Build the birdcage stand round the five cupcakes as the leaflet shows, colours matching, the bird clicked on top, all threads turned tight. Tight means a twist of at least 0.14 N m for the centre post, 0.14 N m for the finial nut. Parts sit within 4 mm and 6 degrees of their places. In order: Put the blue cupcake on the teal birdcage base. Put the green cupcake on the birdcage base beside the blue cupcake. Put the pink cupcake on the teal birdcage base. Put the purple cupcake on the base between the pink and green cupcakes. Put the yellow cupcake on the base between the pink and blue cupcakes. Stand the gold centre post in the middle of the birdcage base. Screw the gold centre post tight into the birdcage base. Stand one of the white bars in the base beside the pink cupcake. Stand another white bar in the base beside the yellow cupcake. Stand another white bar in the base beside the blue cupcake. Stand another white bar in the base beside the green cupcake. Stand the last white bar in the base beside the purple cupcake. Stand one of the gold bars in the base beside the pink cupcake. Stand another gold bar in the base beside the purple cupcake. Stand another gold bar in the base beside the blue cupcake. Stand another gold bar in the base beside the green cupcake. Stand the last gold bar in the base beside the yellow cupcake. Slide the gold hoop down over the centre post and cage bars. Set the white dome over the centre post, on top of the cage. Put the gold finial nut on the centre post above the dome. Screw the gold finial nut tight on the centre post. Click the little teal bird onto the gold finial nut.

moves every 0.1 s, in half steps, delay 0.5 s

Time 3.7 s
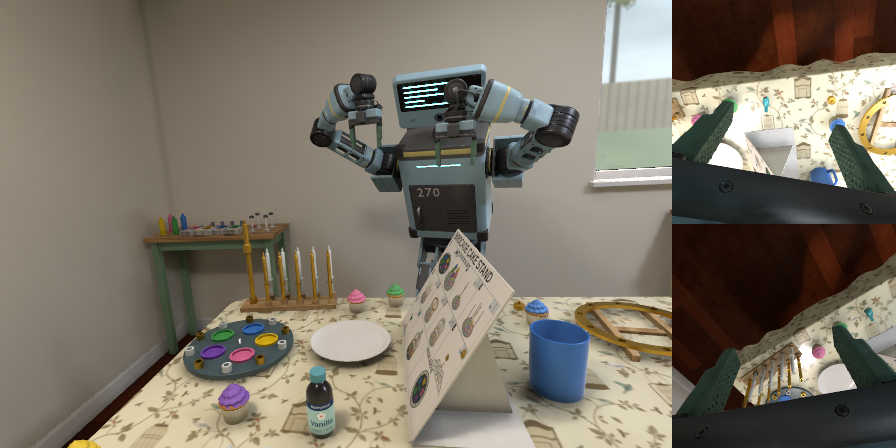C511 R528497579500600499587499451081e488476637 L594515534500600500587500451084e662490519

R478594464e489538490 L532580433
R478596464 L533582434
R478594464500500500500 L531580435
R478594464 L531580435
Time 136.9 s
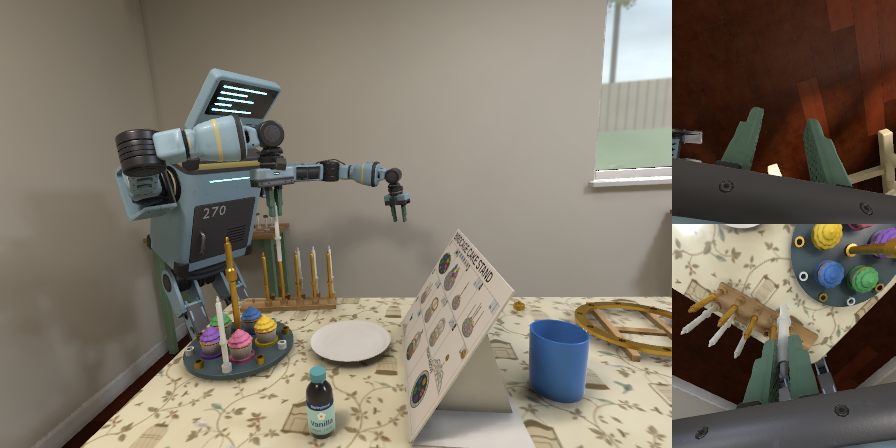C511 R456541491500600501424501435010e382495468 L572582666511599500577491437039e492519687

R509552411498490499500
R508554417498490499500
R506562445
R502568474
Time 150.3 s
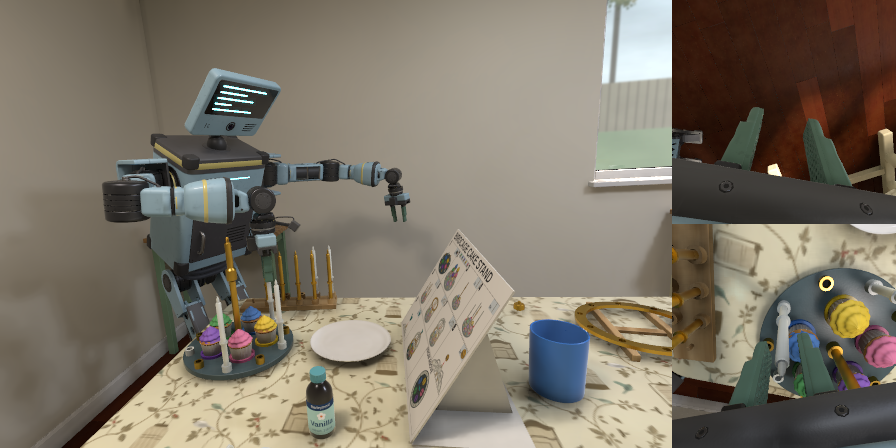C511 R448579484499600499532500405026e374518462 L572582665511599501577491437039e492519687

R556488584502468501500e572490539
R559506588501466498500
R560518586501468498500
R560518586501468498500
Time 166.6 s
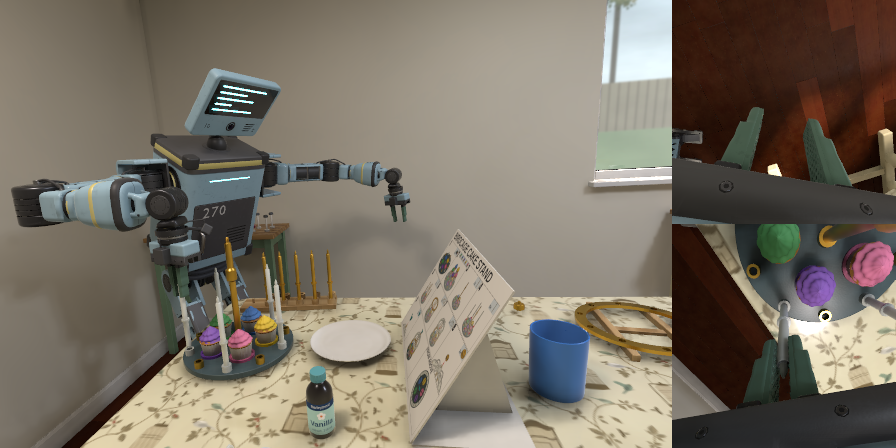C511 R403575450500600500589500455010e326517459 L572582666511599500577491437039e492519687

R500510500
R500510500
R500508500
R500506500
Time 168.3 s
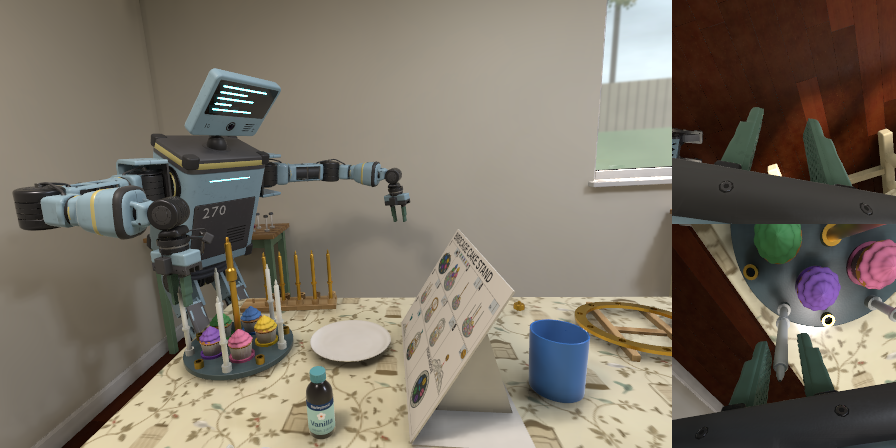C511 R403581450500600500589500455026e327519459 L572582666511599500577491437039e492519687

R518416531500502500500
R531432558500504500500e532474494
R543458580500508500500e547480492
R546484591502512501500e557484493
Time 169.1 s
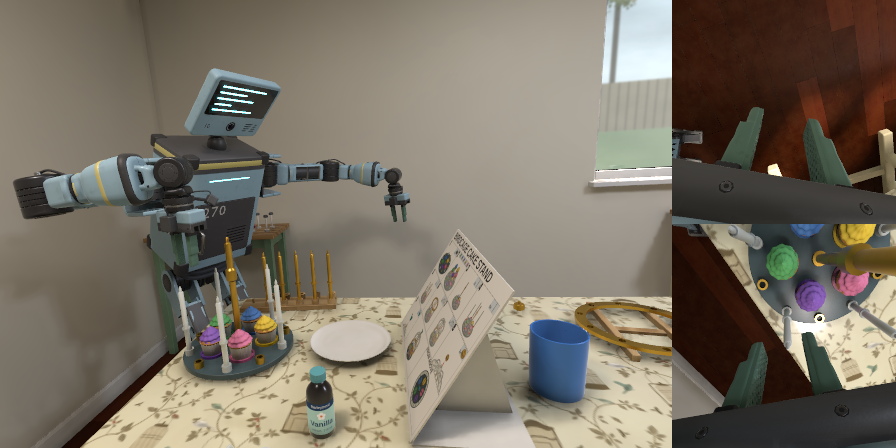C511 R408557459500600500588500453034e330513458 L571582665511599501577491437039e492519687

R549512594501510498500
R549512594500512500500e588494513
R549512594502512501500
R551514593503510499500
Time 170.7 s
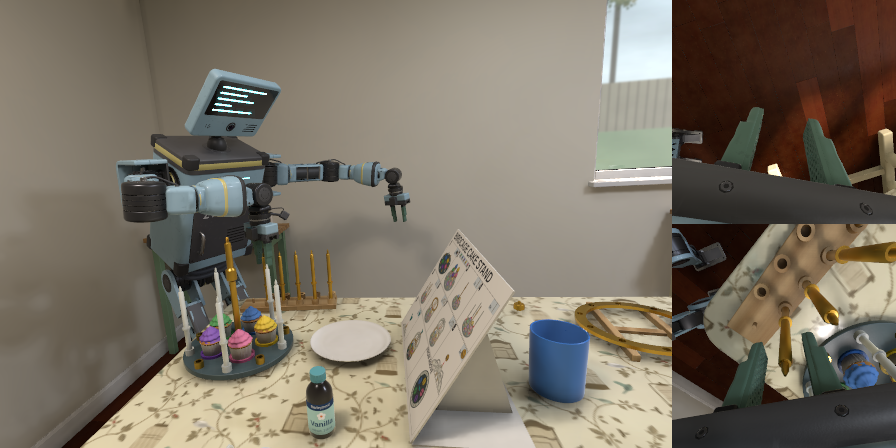C511 R439581518500600500575500433034e383520465 L572582665511599501577491437039e492519687

hold
hold
hold
hold
hold
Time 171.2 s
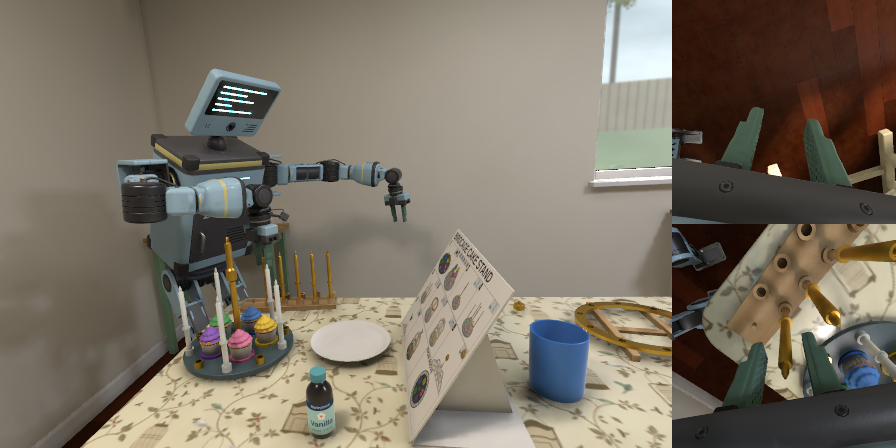C511 R439581518500600500575500433027e382520465 L572582666511599500577491437039e492519687

R500476500
R500448500
R499422497
R500408496
R502400487
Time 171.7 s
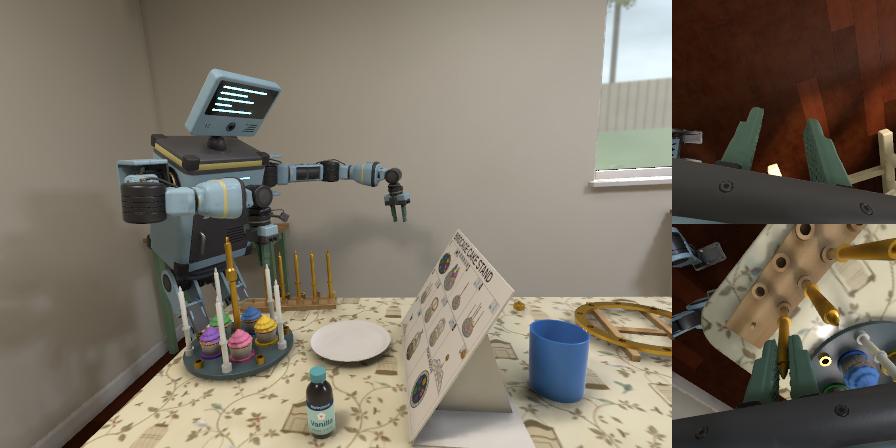C511 R439581518500600500575500433010e382520465 L572582666511599500577491437039e492519687

R503398477e486446497
R505400464e481448497
R506406452e480452499
R508418435
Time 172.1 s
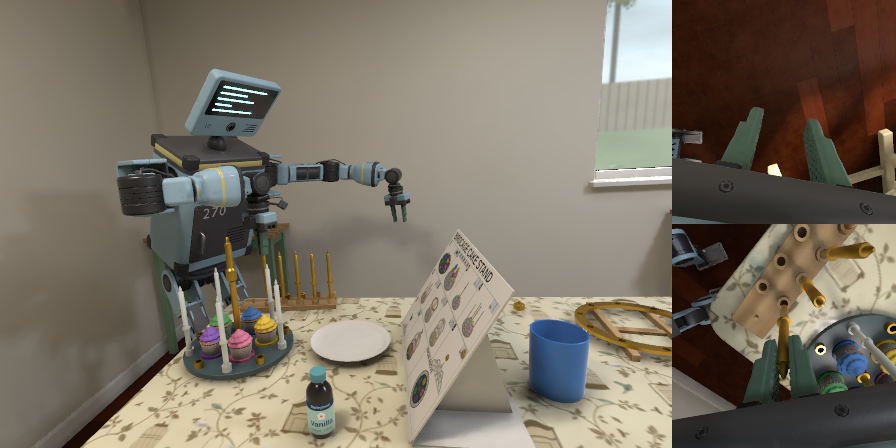C511 R439569517500600500575500433010e382515465 L572582666511599500577491437039e492519687

R510430422
R510448409e473474495
R511462403e471468494
R514478397e475482496
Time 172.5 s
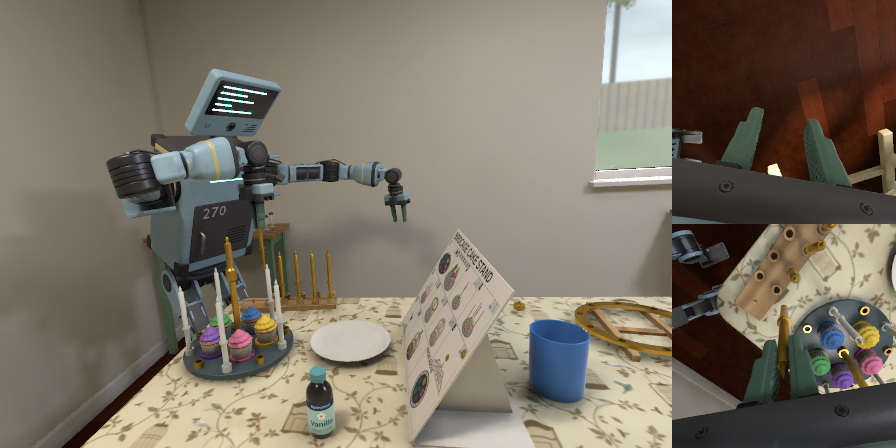C511 R440545510500600500575500433010e378502465 L572582666511599500577491437039e492519687

R515490395
R514502393
R513512395
R512522396
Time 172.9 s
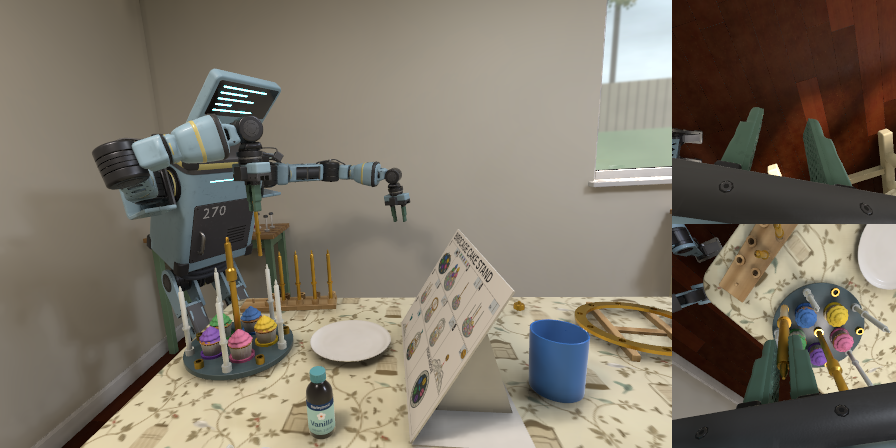C511 R442533494500600501575501433010e374498464 L572582666511599500577491437039e492519687

R513532399
R515546404500498500500
R513558412
R512574423
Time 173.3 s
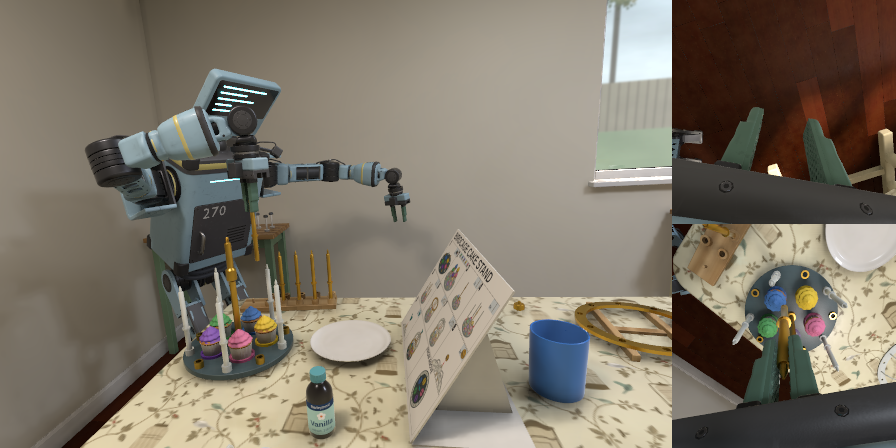C511 R445531471500600501575500433010e370496463 L572582666511599501577491437039e492519687

R509586437
R507596454
R505600469
R504594484
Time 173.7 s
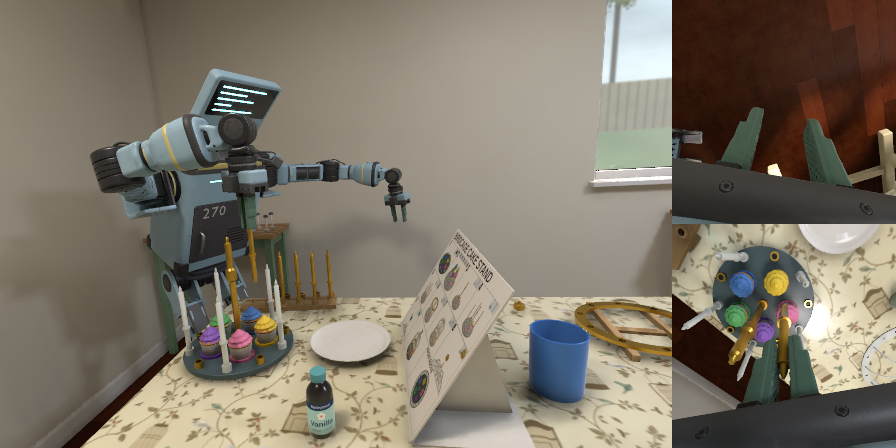C511 R447539450500600501575501434010e372500463 L572582666511599500577491437039e492519687

R501580494
R501558498
R500538500
R500518500
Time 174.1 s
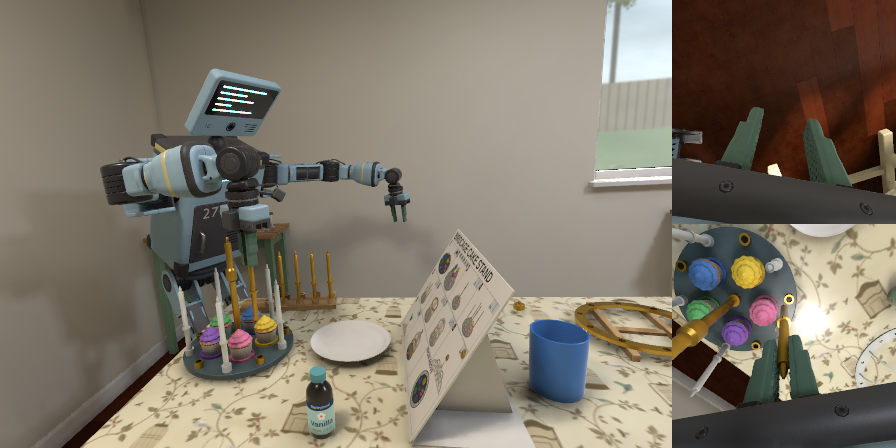C511 R449558437500600501575501434010e376508463 L572582666511599501577491437039e492519687

hold
R500500500
hold
hold
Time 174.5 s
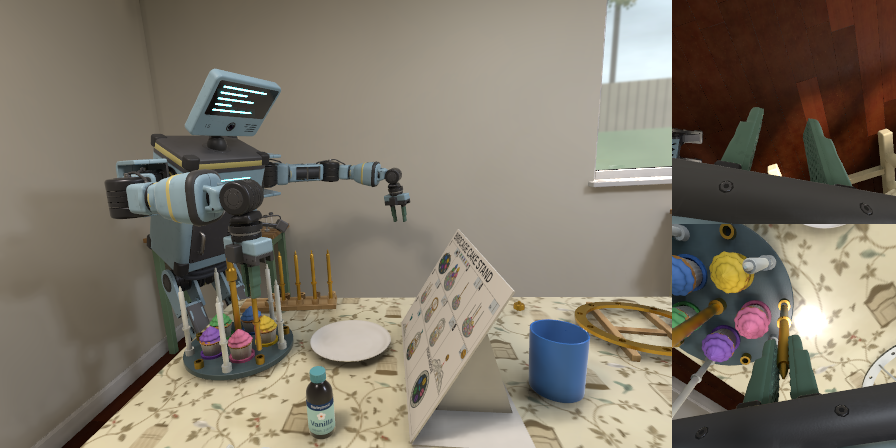C511 R449573436500600500575500434010e376517463 L572582666511599500577491437039e492519687

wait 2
R498500499
R498502499
R498504499
R500506500
R500506500
R500508500
R500510500
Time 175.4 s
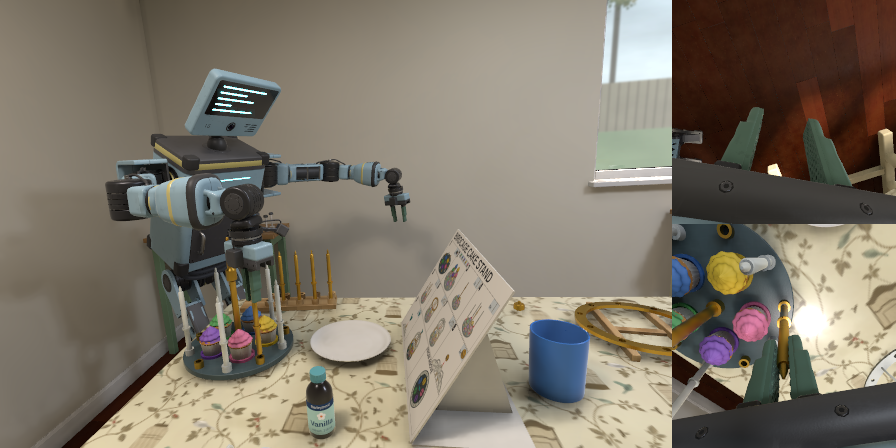C511 R449575436500600500575500434010e376518463 L572582666511599500577491437039e492519687

R500512500
R500512500
R500512500
R500510500
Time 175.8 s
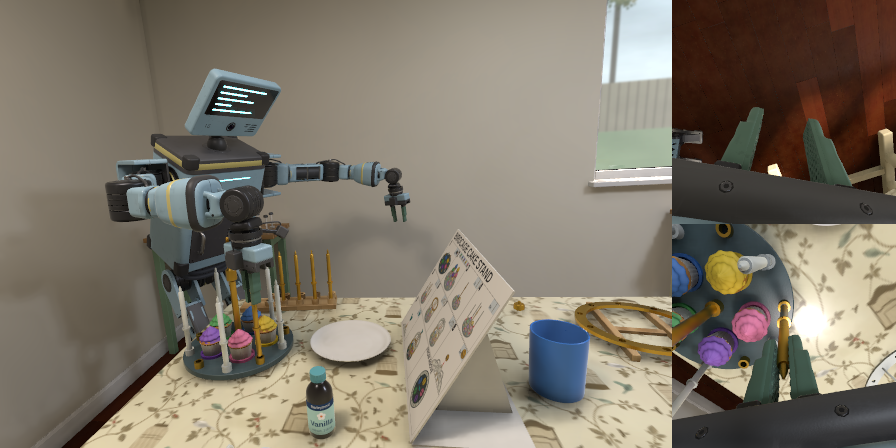C511 R449576436500600500575500434010e376518463 L572582666511599500577491437039e492519687

R500510500
hold
hold
hold
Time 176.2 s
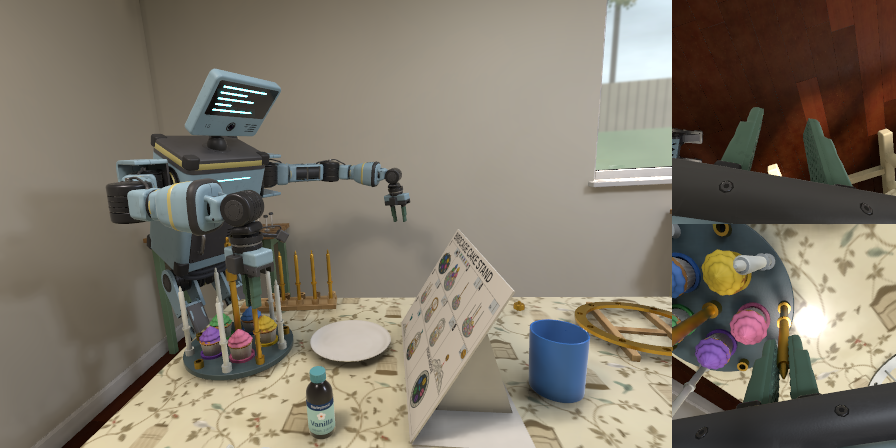C511 R449578436500600500575500434010e376519463 L572582666511599500577491437039e492519687

hold
R500502500500502500516
hold
hold
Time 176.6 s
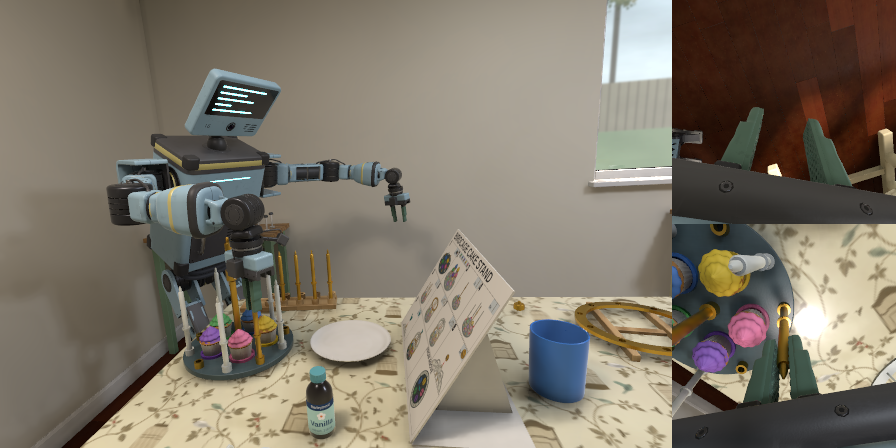C511 R449580436500600500575500434010e376520463 L572582666511599500577491437039e492519687

hold
hold
hold
R500474500500498500500
R500446500
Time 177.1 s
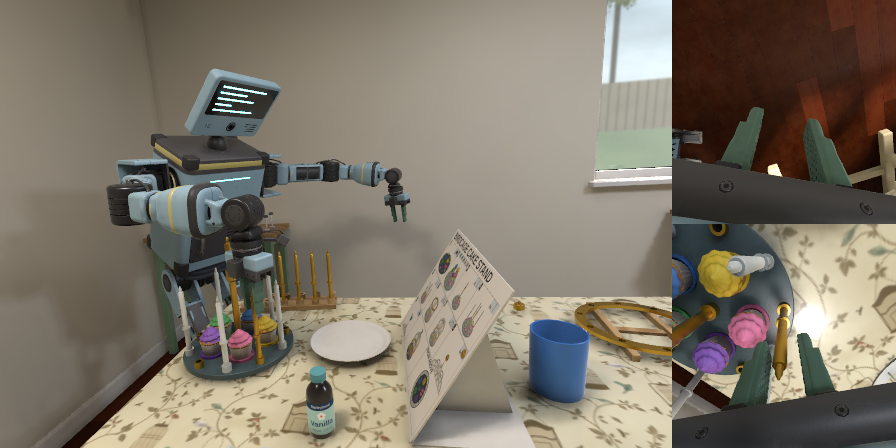C511 R449580436500600500575500434026e376520463 L572582666511599501577491437039e492519687

R501418503
R500408513500500500508
R502412541
R501432572
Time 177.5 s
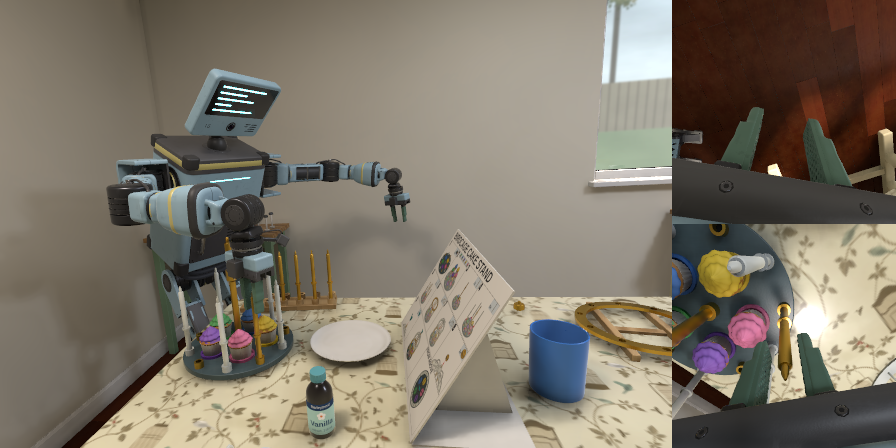C511 R449579436500600500575500434026e376520463 L572582665511599501577491437039e492519687

R503462596
R502488606
R502504611
R504510612
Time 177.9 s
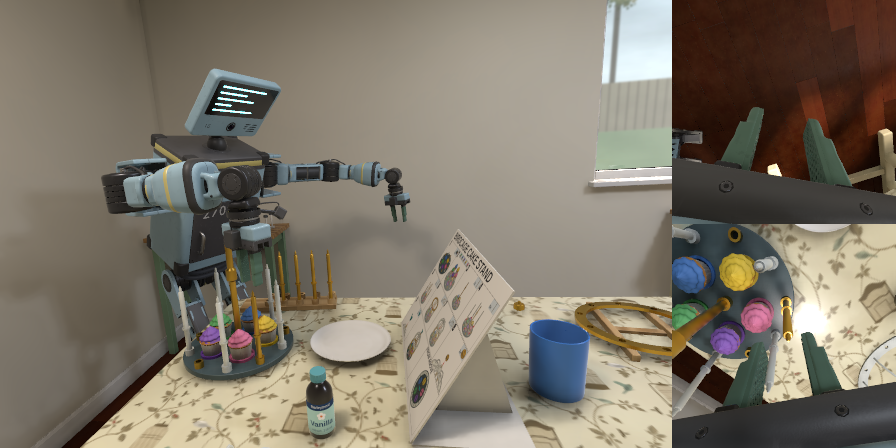C511 R449562438500600500575500434034e375513462 L572582666511599500577491437039e492519687

R506512613e515498505
R504514612
R503512609
R504514612
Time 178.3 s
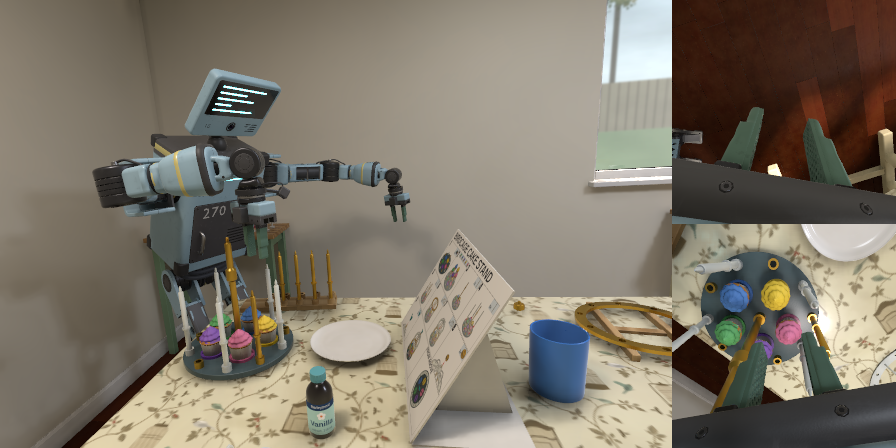C511 R449556459500600500575500434034e372510461 L572582666511599500577491437039e492519687

R505512610
R505514610
R503526605
R502542593
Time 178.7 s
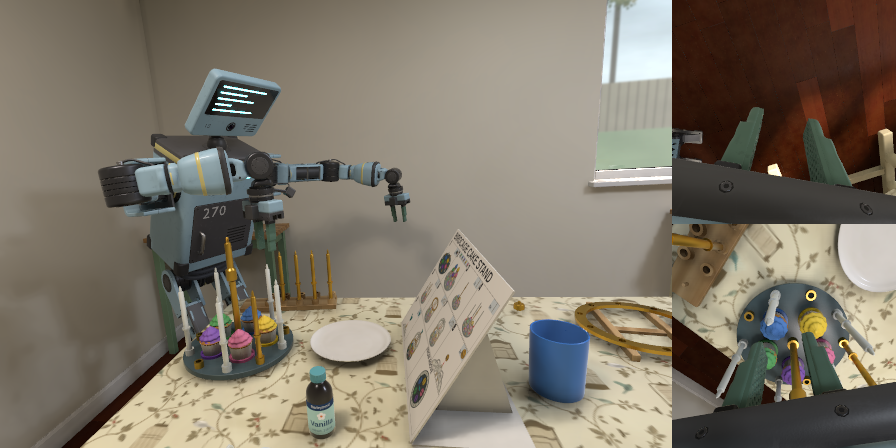C511 R450559486500600500575500434034e376510463 L572582666511599500577491437039e492519687

R502564559e529526517
R501580525
R501572507
R499554502
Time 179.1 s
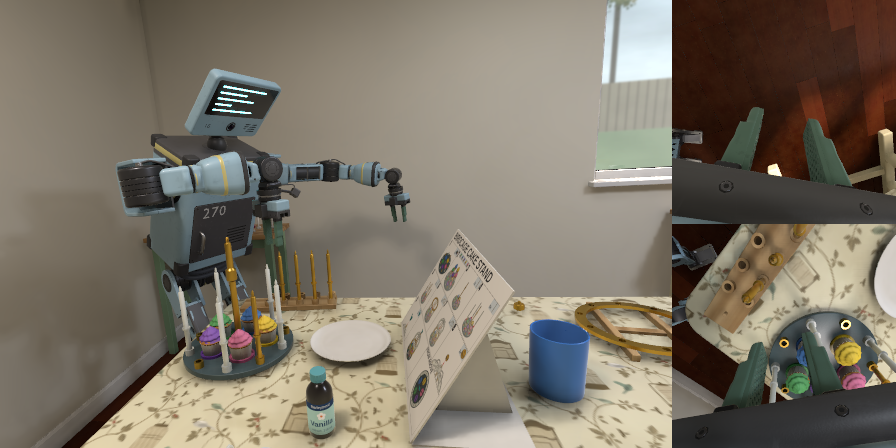C511 R451563509500600500575500434034e386512467 L572582666511599501577491437039e492519687

R500526500
hold
hold
hold
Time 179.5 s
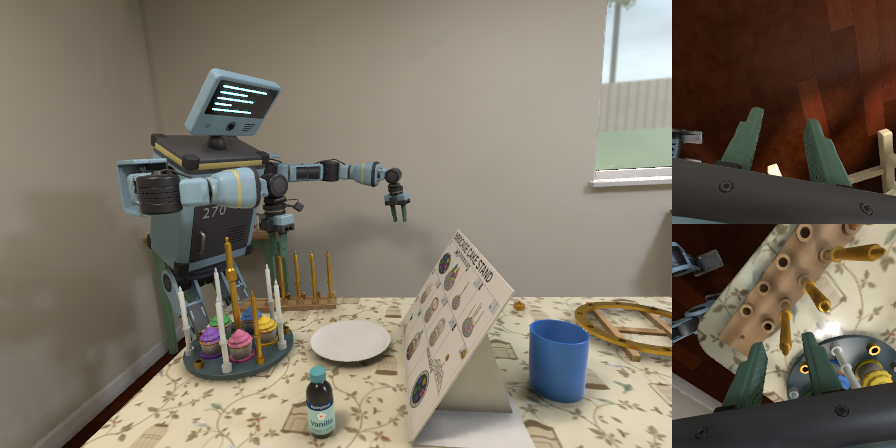C511 R451576518500600500575500434034e390516470 L572582666511599500577491437039e492519687

hold
R501500498
R502500496500500500466
hold
hold
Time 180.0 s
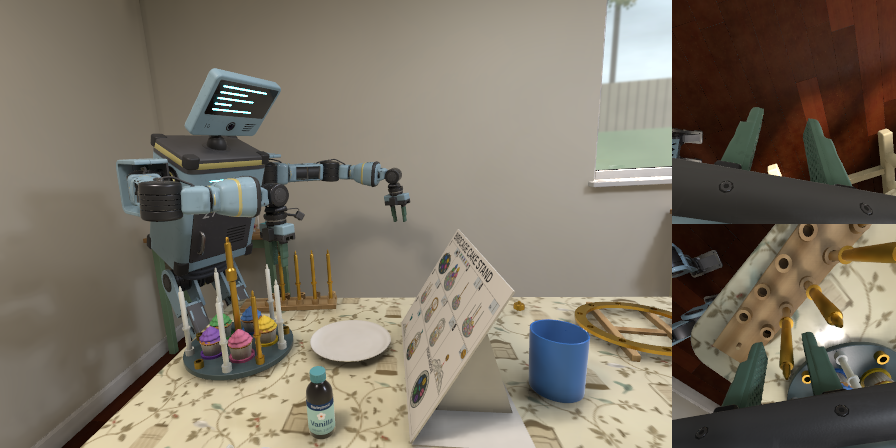C511 R452581518500600500575500434034e390520470 L572582666511599500577491437039e492519687

hold
hold
hold
hold
